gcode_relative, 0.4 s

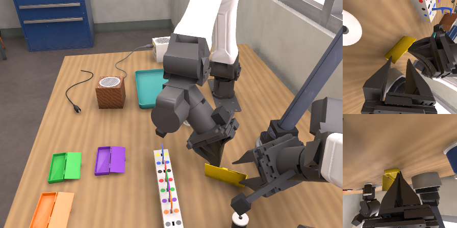R 144 14 816, -56 29 -78, -47 -88 0, 1. L 106 78 852, 30 -68 -67, 28 -61 74, 37. Camera 263 482 1285, -4 -82 -58, -100 6 -1

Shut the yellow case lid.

T1 G91 G1 X0.0 Y0.0 Z0.0 A0.0 B0.0 C0.0 S0.0
T2 G91 G1 X-6.5 Y-13.9 Z3.2 A0.6 B0.0 C-3.5 S37.0
